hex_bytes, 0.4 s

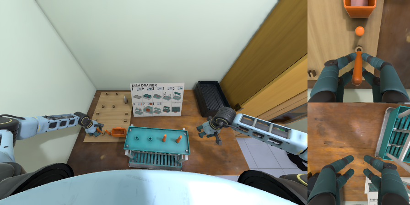R 308 622 200, 0 100 0, -100 0 -6, 22, tips 19 -19 131, 19 19 131, -19 19 131, -19 -19 131. L -422 760 258, 0 100 0, 1 0 -100, 7, tips 19 12 129, 19 -11 130, -19 -5 130, -19 4 131. Base. Camera 830, 0 82 57, 100 0 0

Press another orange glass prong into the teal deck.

800800800800800800CDC8008008008008008008008008008008008008C97EF41580780798EFFF8017EB7E08008207CD80081C7BF8007ED7C6800800800
